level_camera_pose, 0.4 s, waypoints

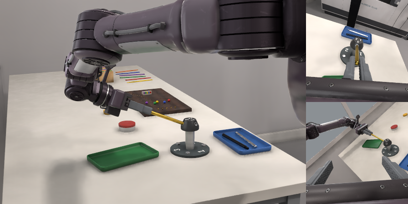R 376 166 977, -95 28 14, 26 42 87, 110. L -27 333 1139, 86 43 28, 39 -18 -90, 9. Camera 477, -1 26 96, 100 2 0
R594542494405528514526542587110 L493583535586543528539482410009

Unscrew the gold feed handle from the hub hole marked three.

L493583534586542528550420468000
